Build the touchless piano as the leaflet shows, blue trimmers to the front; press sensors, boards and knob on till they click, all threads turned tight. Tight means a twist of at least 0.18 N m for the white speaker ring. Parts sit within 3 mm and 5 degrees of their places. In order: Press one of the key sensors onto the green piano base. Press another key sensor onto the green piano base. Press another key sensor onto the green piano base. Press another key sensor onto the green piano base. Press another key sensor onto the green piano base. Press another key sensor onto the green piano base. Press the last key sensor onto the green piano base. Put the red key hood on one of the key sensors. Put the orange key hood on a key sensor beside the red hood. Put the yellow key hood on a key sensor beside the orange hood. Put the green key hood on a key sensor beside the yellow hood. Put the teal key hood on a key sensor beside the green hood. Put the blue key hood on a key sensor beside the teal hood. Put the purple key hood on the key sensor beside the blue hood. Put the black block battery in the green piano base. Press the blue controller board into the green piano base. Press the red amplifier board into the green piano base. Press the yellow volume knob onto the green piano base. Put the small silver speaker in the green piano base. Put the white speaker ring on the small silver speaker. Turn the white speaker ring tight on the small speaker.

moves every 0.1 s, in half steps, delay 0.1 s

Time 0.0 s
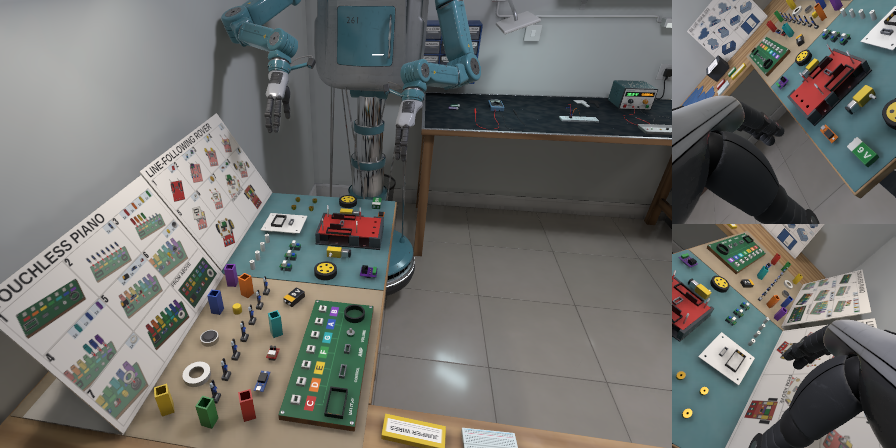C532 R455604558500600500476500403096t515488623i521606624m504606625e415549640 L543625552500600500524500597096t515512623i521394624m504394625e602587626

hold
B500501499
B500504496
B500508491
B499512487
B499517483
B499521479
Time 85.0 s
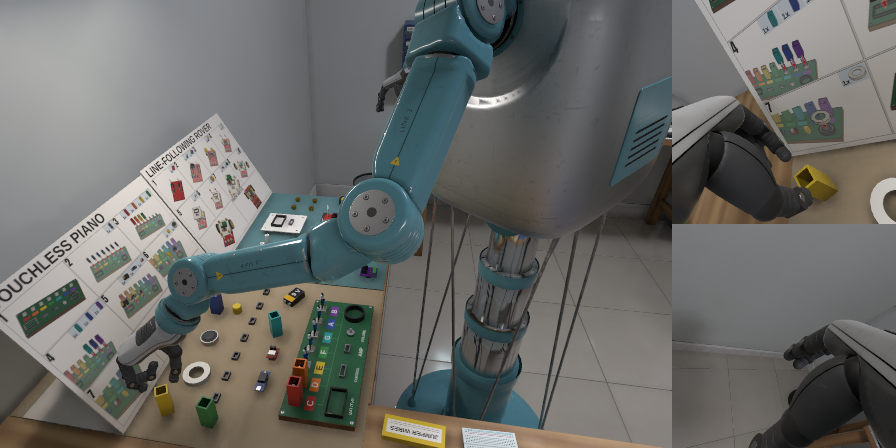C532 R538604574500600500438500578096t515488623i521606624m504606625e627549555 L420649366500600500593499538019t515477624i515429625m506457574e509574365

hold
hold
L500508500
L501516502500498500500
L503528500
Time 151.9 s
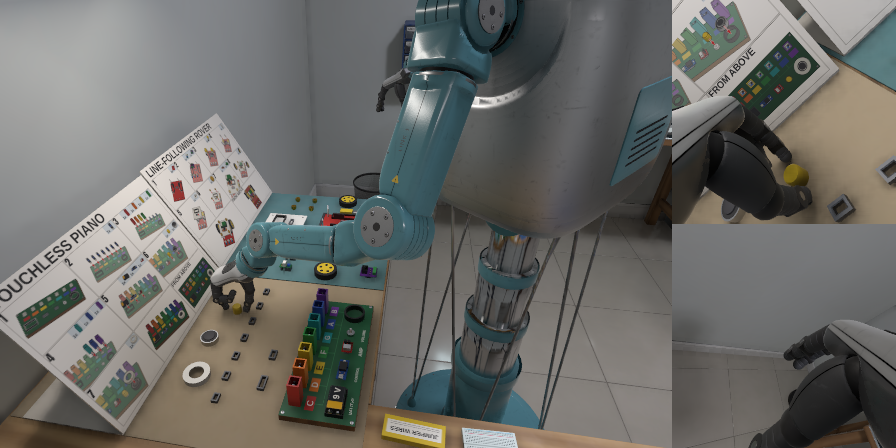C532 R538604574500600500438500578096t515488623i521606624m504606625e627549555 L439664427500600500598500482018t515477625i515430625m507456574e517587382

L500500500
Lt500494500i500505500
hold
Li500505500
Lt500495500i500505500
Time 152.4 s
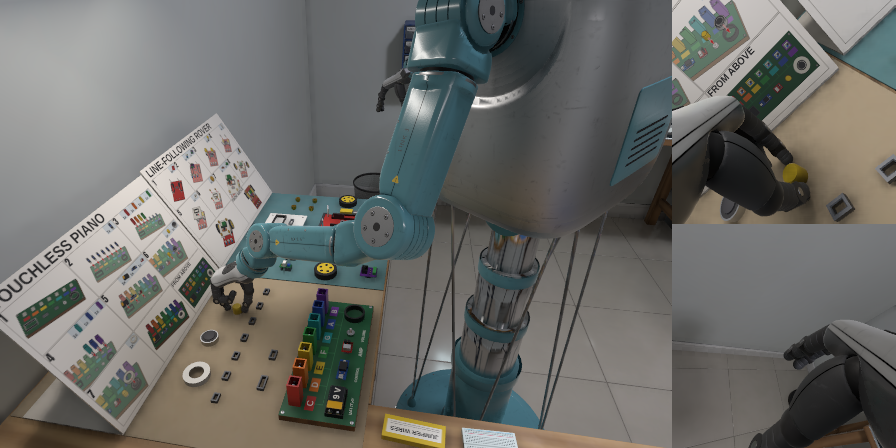C532 R538604574500600500438500578096t515488623i521606624m504606625e627549555 L439664427500600500598500482011t515471625i515434626m507456574e517587383

Lt500496500i500505500
Lt500495500i501506500
Lt500498499i500503499
Lt500494498i501506498m500500498
Lt500490496i501510496m500500497
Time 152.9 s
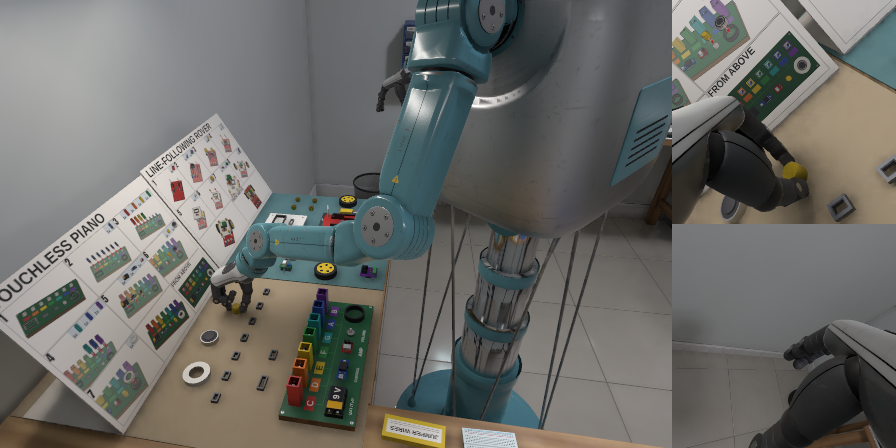C532 R538604574500600500438500578096t515488623i521606624m504606625e627549555 L439664427500600500598500482007t515469625i515438626m507456574e517587383

Lt501489497m500500497
Lt501489497i502510497m500500497
Lm500500497
Lm500500497
Lm500500497
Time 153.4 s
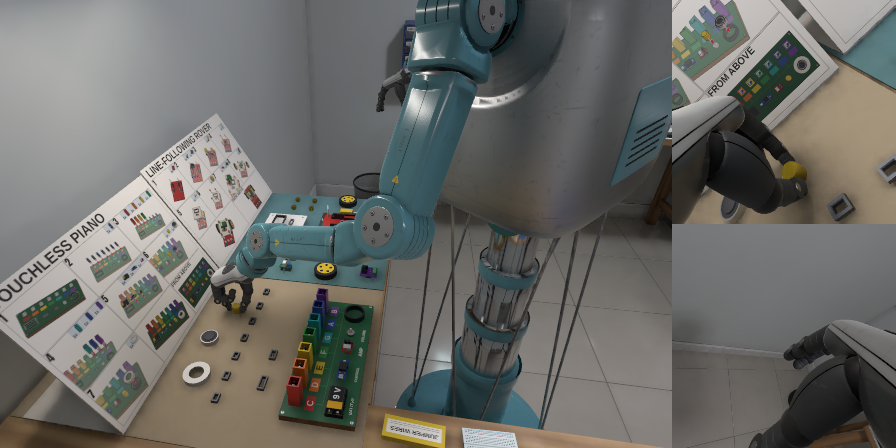C532 R538604574500600500438500578096t515488623i521606624m504606625e627549555 L439664427500600500598500482006t515468624i516439625m507456569e517587383

hold
L502492499m500500497
L506478498e504494482
L529466488i501510497m500500497e522492463
L563462478e553488448
L593462470t502489497m500499498e579484438
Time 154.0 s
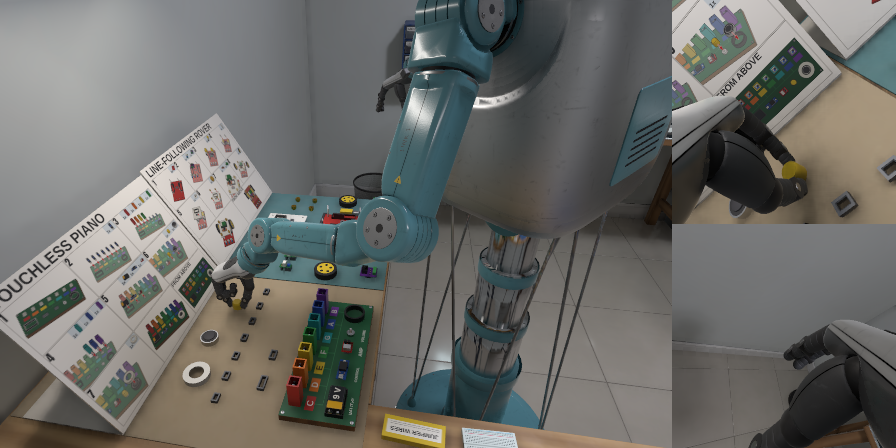C532 R538605574500600500438500578096t515488623i521606624m504606625e627549555 L443659425500600500598500482006t515468624i516439625m507456565e522586375

L605462466e590478440
L610462463e597472442
L610462463e599462448
L611462462e601454454
L611462462500500500500e603446460
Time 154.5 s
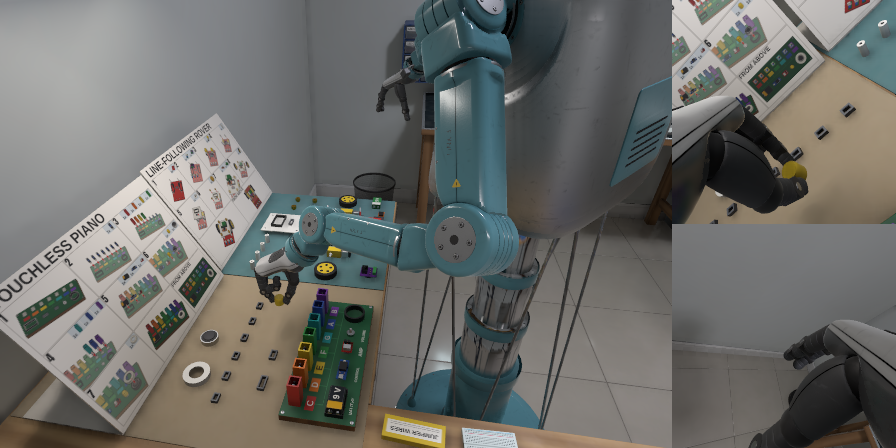C532 R538604574500600500438500578096t515488623i521606624m504606625e627549555 L470649416500600500598500482006t516468624i516439625m507455563e547577361

L611466462e592434459
L611472462e576422455
L596502468e547434462
L569550478e512472483
L539572488e493504500
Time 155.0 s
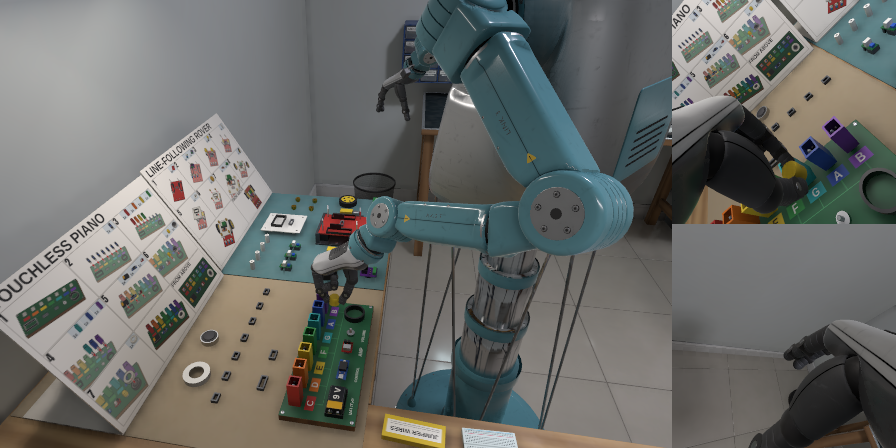C532 R538605574500600500438500578096t515488623i521606624m504606625e627549555 L497644406499600500598501482006t516468624i516439625m507455563e563562352

L516560495e493518510
L504536499e497516510
L501516502
hold
hold
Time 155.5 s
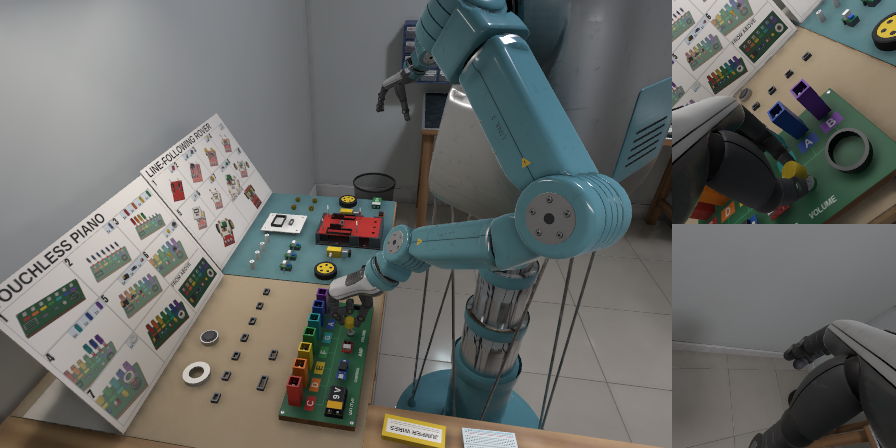C532 R538604574500600500438500578096t515488623i521606624m504606625e627550555 L500655405500600500598500482006t516468624i516439625m507455563e562565354

L503500498499500498500
L505502496498500497500
L503508498498500497500
L500514500
L500516500
L500514500
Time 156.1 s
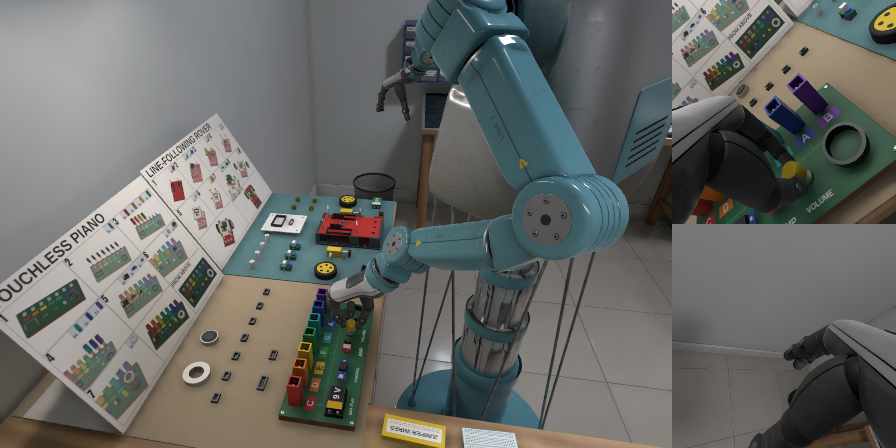C532 R538604574500600500438500578096t515488623i521606624m504606625e627550555 L501657405502600499598498482006t516468624i516439625m507455563e562566355

hold
hold
hold
L502504499t502482494i503517494
L502508499t503474489i505526489
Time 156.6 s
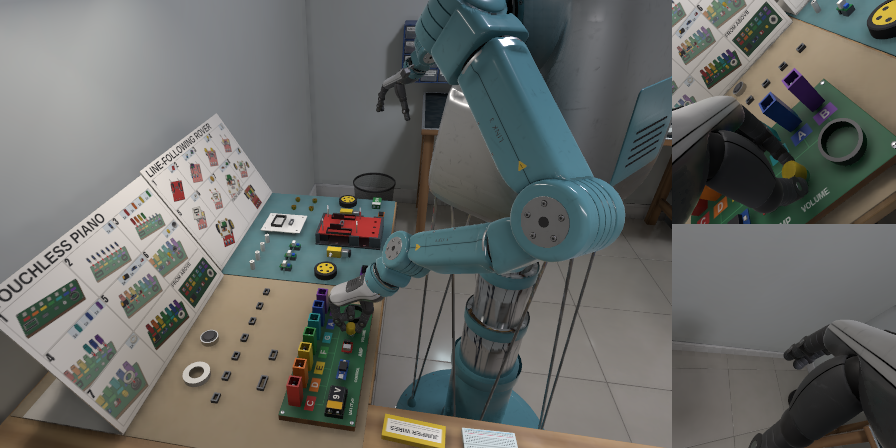C532 R538604574500600500438500578096t515488623i521606624m504606625e627550555 L501659405502600499598498482006t516468624i516439625m507455563e562567355

L502510499t503473489i505527488
L502512499
L500514497e491504502
L502518496e487504500
hold
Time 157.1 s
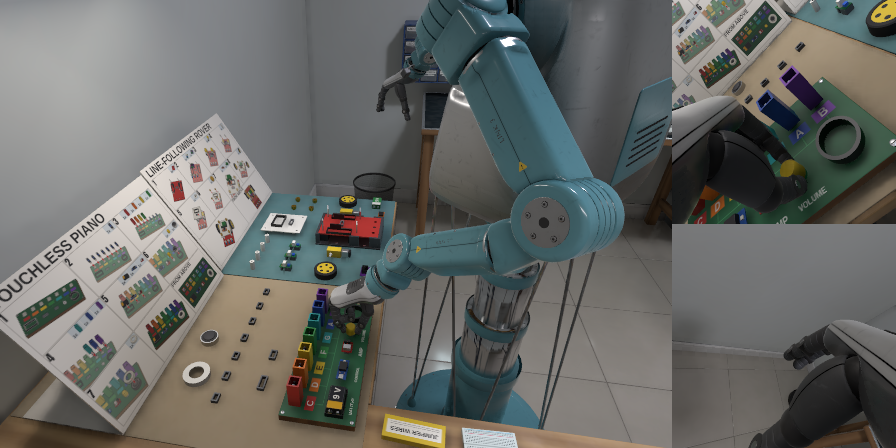C532 R538604574500600500438500578096t515488623i521606624m504606625e627549555 L501660405501600499598499482004t516466624i515439625m507455563e561567356

hold
hold
L502506499
L500498500t501480492i504520492
L500498500t500493498i501507498
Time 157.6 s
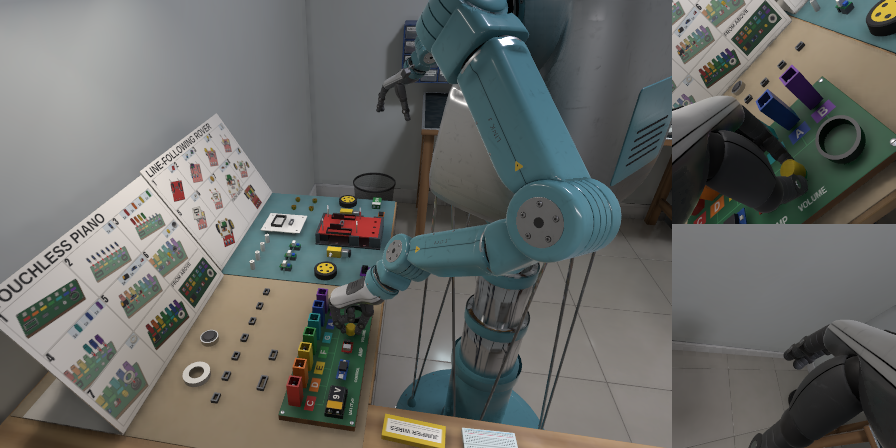C532 R538605574500600500438500578096t515488623i521606624m504606625e627549555 L501660405501600499598499482004t517467624i516439625m507455563e560567355

L500498500t500501500i500499500
L500496500i499499500
Lt500501500i499499500
L500498500t500501500i500499500
L500494500t500506500i500495500m500500502
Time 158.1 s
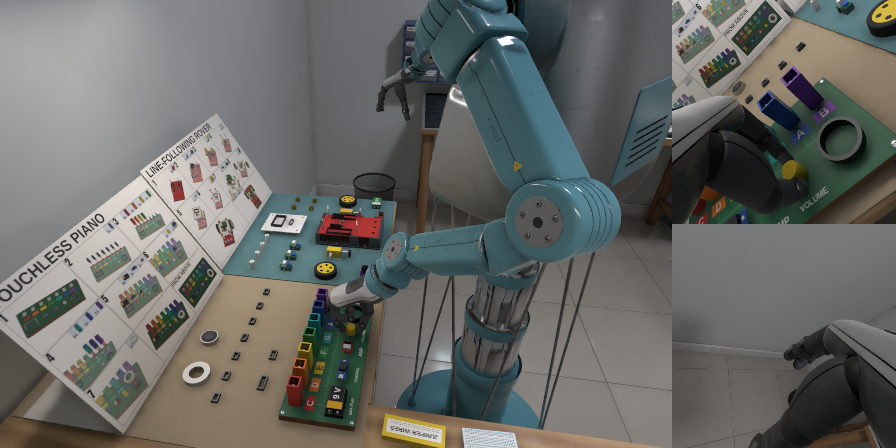C532 R538604574500600500438500578096t515488623i521606624m504606625e627549555 L501659405502600499598498482009t516470624i515436625m507455563e560567355

L500480500t499508500i500492500m500499504
L500462500i500494500m500501505
L498434501t499503500i500498500m499500506
L490416500m499501505e484454462
L456436501m500500502
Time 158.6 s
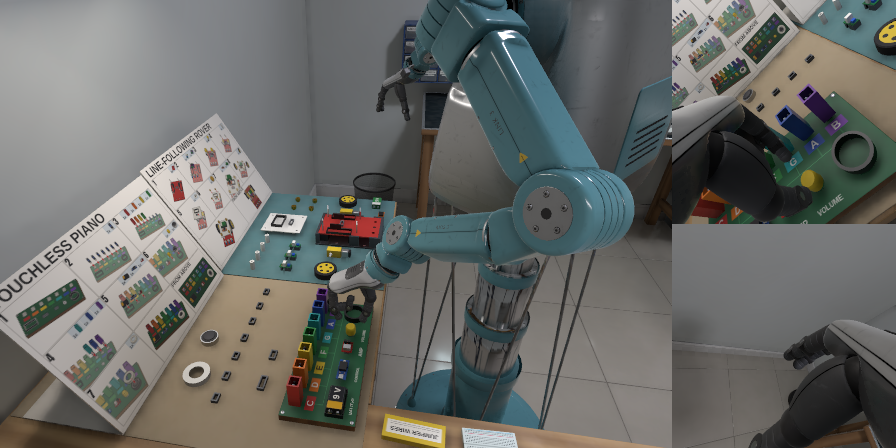C532 R538604574500600500438500578096t515488623i521606624m504606625e627549555 L500646405501600499598498482019t515477624i515430625m506455570e559560349

L418472501t500503500i500497500m500500502
L394502502t500507500i500492500m500500502
L387518500i500493500
L386524501501500502500e401520512
L388524501m500501502e405516516
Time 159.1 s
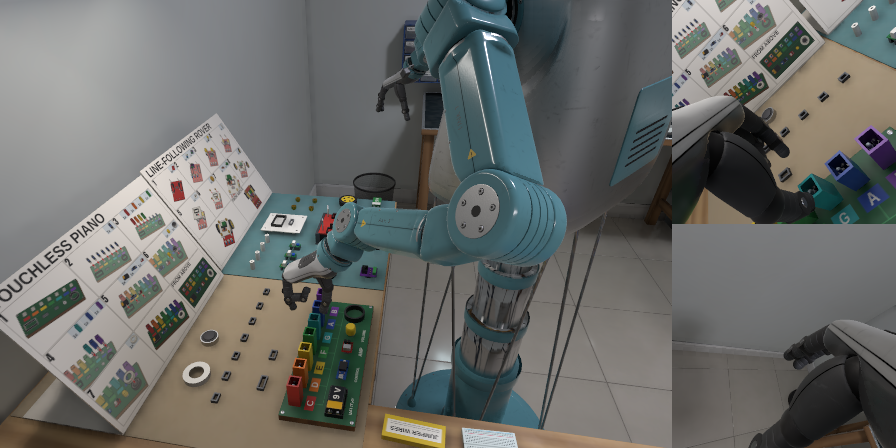C532 R538604574500600500438500578096t515488623i521606624m504606625e627549555 L474646405501600499598498482029t515483624i515422625m506455573e535563348

L388524501e410516523
L388524501e414514529
L388524501501500502500e415510534
L388524501e417508540
L394524499e424508545
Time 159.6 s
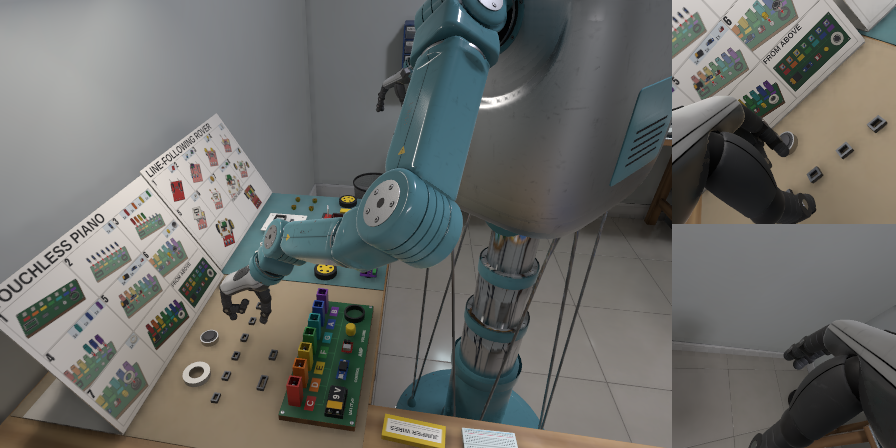C532 R538605574500600500438500578096t515488623i521606624m504606625e627550555 L445653406501600500598499482029t515484624i515422625m506456575e512566356

L403520500e433506548
L427514500500498503500e452504539
L454508499e471502524
L482504499e488502511
L496500501e498502504
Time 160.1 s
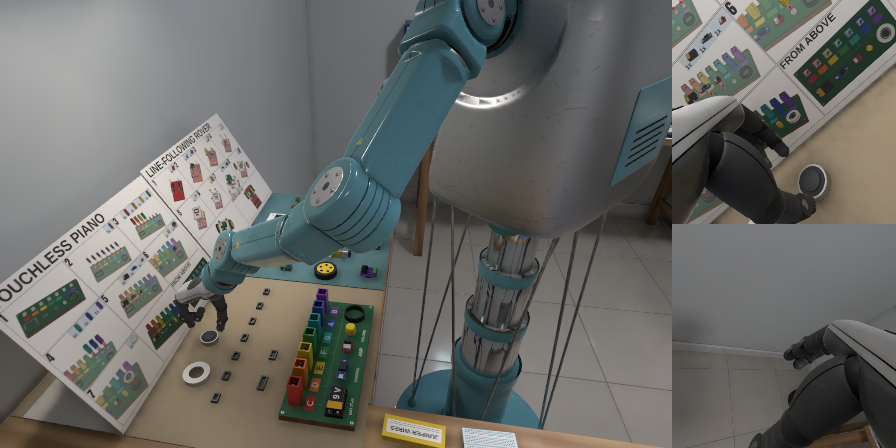C532 R538605574500600500438500578096t515488623i521606624m504606625e627550555 L428656406500600500599500483029t515484624i515422625m506456575e500567365

L500500500
hold
L500502500
L503508500
L504518502
L504528502
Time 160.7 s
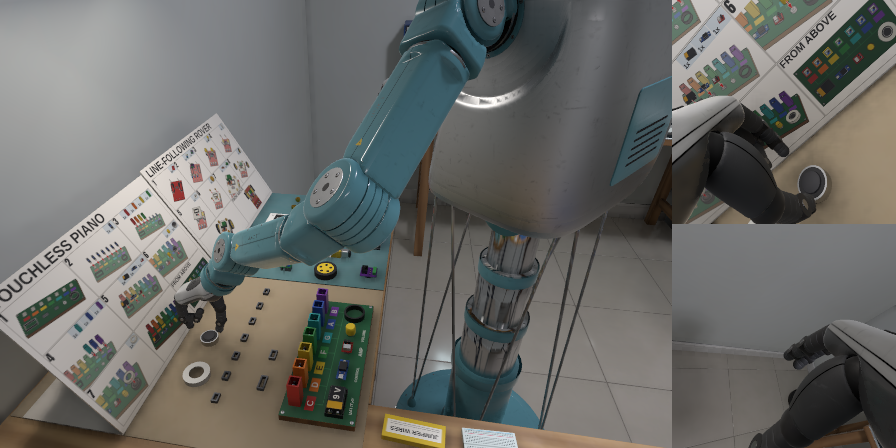C532 R538604574500600500438500578096t515488623i521606624m504606625e627549555 L428658406500600500599500483029t515484624i515422625m506456575e501569366

L501534502500502500500
L501532502
L501522502
L500510500
hold
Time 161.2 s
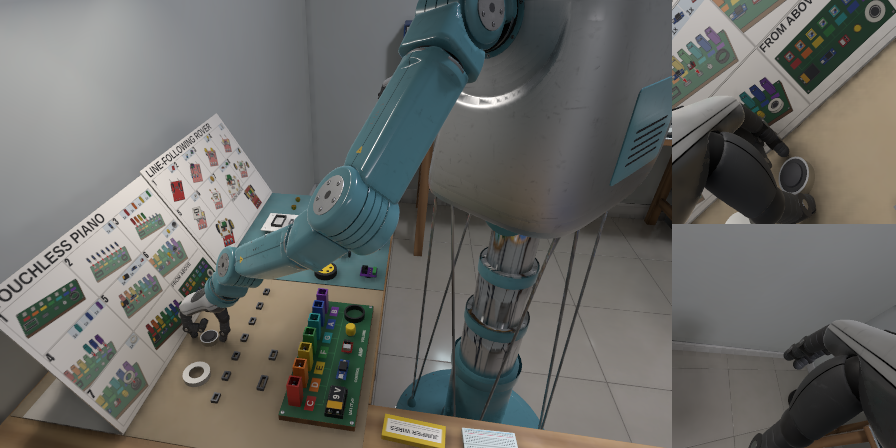C532 R538604574500600500438500578096t515488623i521606624m504606625e627549555 L429665406500600500598500482029t515484624i515422625m506456575e501572370

L500502500
Lt500497500i500502500
Lt500495500i500505500
hold
Lt500495500i500505500
Lt500496500i500505500
Lt500496500i500505500
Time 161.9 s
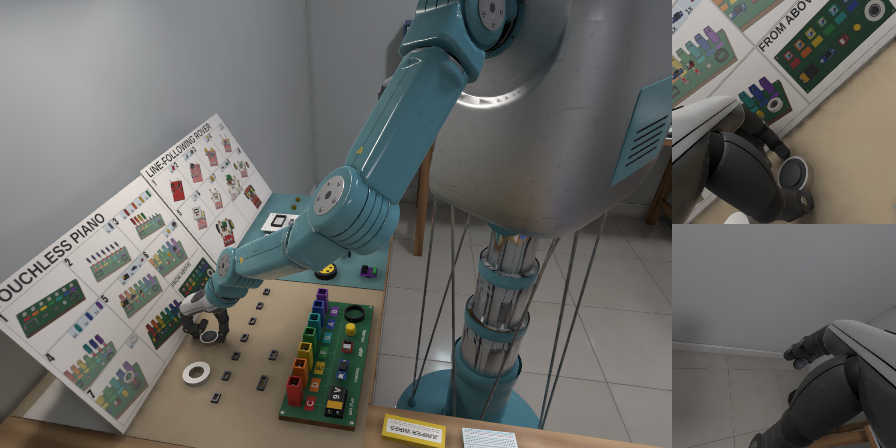C532 R538604574500600500438500578096t515488623i521606624m504606625e627549555 L429665406500600500598500482023t515479624i515426625m506456575e501573370

Lt500496500i500505500
Lt500496500i500506500
Lt500495500i500506500
Lt500498499i500504499
Lt500494499i501508498m500500498
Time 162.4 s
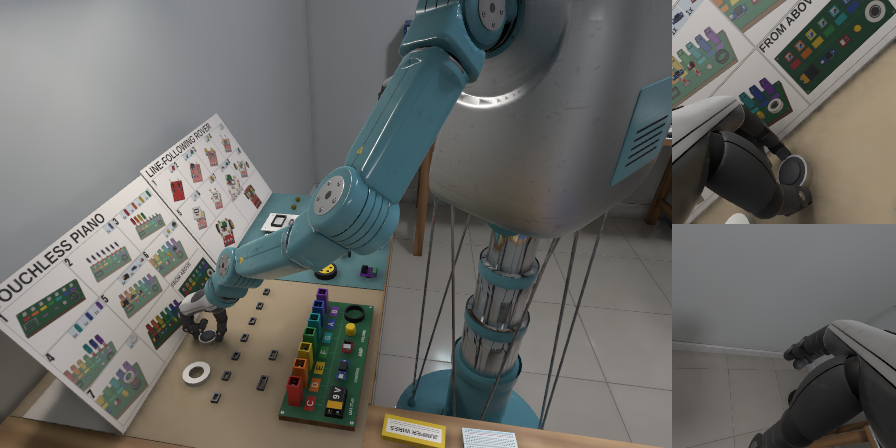C532 R538604574500600500438500578096t515488623i521606624m504606625e627549555 L428664406500600500598500482019t515476625i515429626m506456575e501573370

Lt500493498i501509498m500500497
Lm500500497
Lt500492498i501509498m500500497
Lm500500497
Lt501493499m500500497
hold
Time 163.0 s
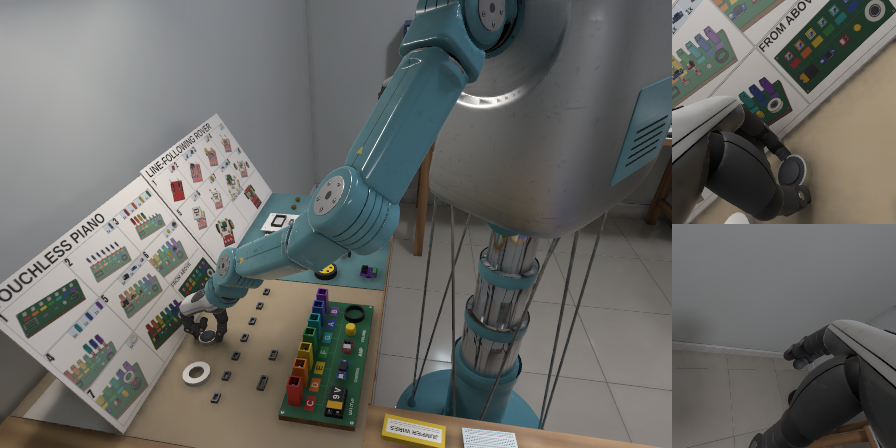C532 R538604574500600500438500578096t515488623i521606624m504606625e627549555 L429665406500600500598500482018t515476624i515429625m506456569e501573370

Lm500500497
L502498499
L502494499m500500497
L503482500
L514470502t501492498m500500497
L547466510
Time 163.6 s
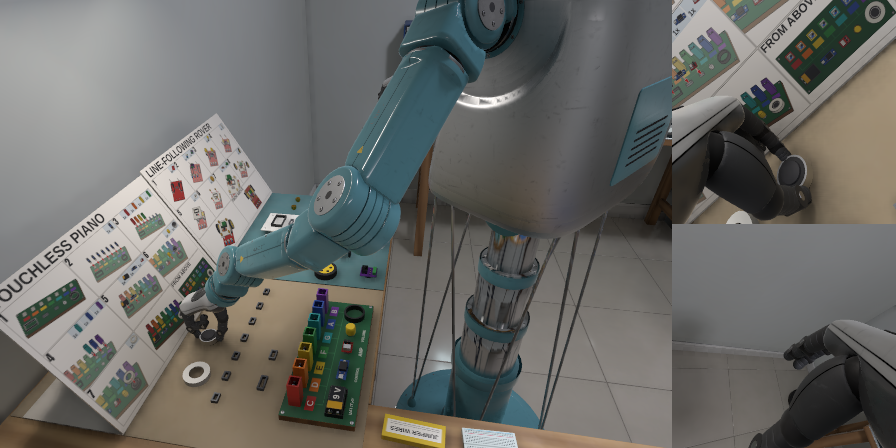C532 R538604574500600500438500578096t515488623i521606624m504606625e627549555 L429662406500600500598500482018t515476624i515430625m506456565e502571367

L584466515
L606466518m500499499
L612466519
L614468519
L616468521e580496470
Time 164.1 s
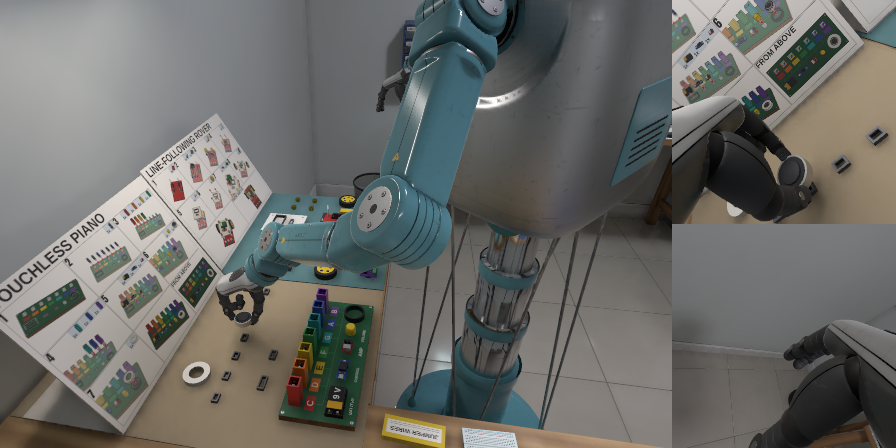C532 R538604574500600500438500578096t515488623i521606624m504606625e627549555 L453653410500600500598500482018t515476624i515430625m506455562e522570356

L616468521e580494477
L618470521502500499500e585492484
L618470521e589492488
L617470520e591490494
L616476521e594488502
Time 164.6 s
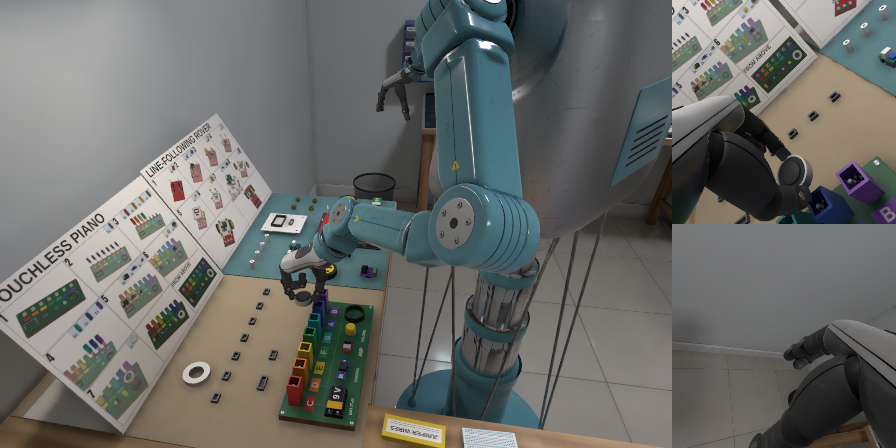C532 R538605574500600500438500578096t515488623i521606624m504606625e627550555 L484644415500600500598500482018t515476624i515430625m506455562e544568352

L607490520e590488510
L572534513e561506522
L535576506e528526531
L510576503e509530528
L501552502e502520519
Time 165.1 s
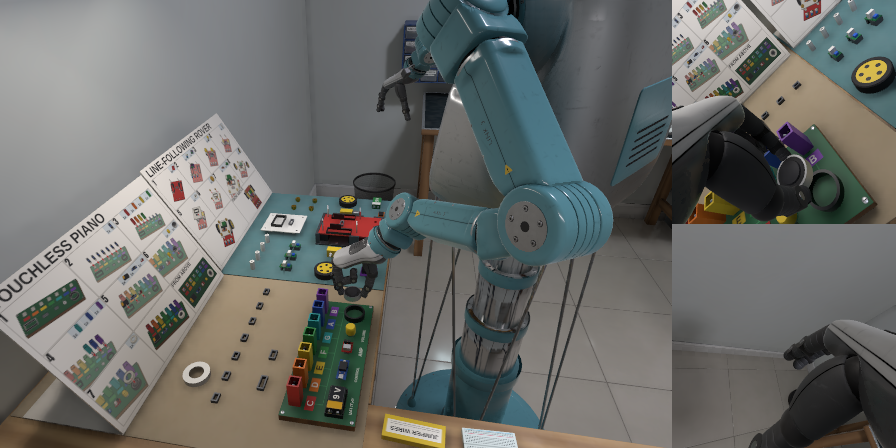C532 R538605574500600500438500578096t515488623i521606624m504606625e627550555 L503652419500600500598500482018t515476624i515430625m506455562e558571357

L500524500
hold
L502500499
hold
L500500500502500499500
L502500499513500498500
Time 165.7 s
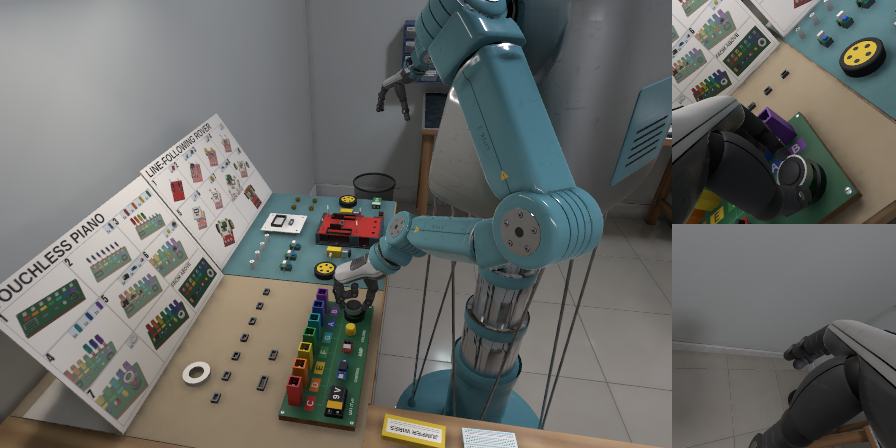C532 R538604574500600500438500578096t515488623i521606624m504606625e627549555 L503657419500600501598500482018t515476624i515430625m506455562e558572358

L502502496525500496500
L502504493529500496500
L501506494526500495500
L499506496518500497500
L499504496
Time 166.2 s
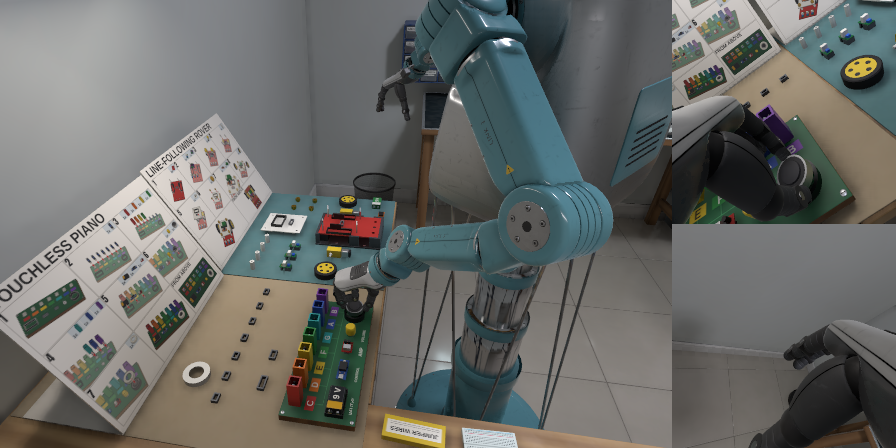C532 R538604574500600500438500578096t515488623i521606624m504606625e627549555 L504657418504598521598500482018t515476624i515430625m506455562e558568355

L500504497493500500500
L500504500484500502500
L501502504478500504500
L502502506474500505500
L500502507478500504500
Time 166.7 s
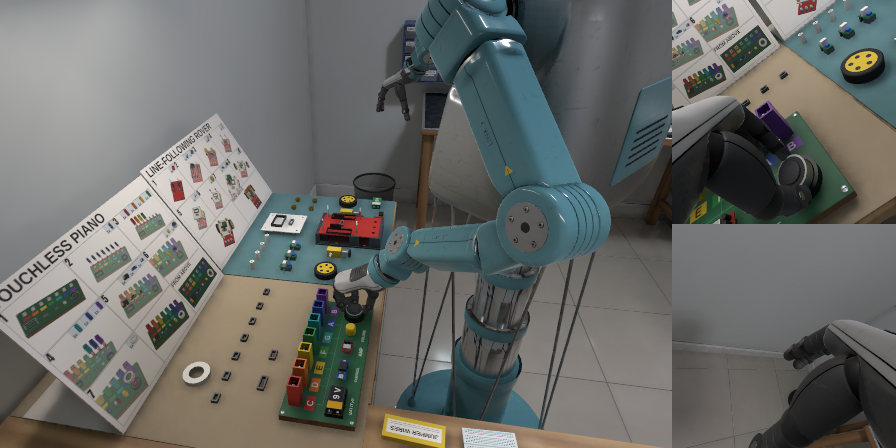C532 R538604574500600500438500578096t515488623i521606624m504606625e627549555 L503658418502599510598500482018t515476624i515430625m506455562e559570357

L501502504484500502500
L500502503491500502500
L501502502
hold
hold
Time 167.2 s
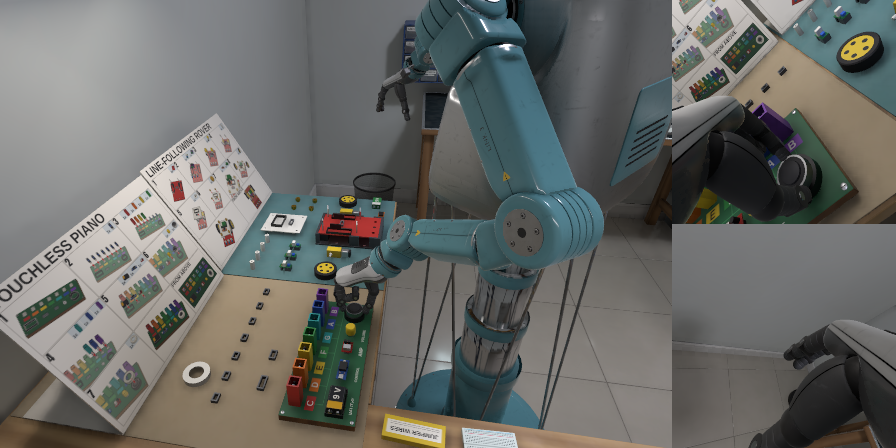C532 R538604574500600500438500578096t515488623i521606624m504606625e627549555 L504658419500600500598500482018t515476624i515430625m506455562e560572360

Lt500496499i501504499
Lt500501500i500501500
Li500499500
Lt500501500i500498500
Lt500502500i500497500
Lt500503500i500497500
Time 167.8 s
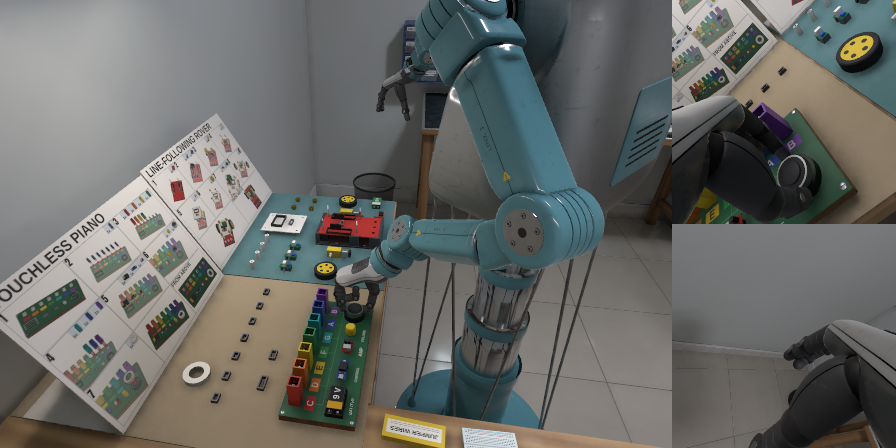C532 R538604574500600500438500578096t515488623i521606624m504606625e627549555 L504659419500600500598500482021t515478624i515428625m506455562e560572360

Lt500506500i500494500m500501504
Li500493500m500501506
Li500496500m500500507
Li500499500m500500506
Li500501500m500500505
